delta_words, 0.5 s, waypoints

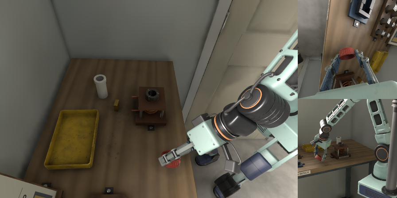R 103 507 221, -47 88 1, -76 -39 -52, 55. Camera 561, 5 76 65, 100 -6 0

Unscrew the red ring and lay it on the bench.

R left 6 up 4 away 12 tipnear 28 cw 12 tipright 11 close 7
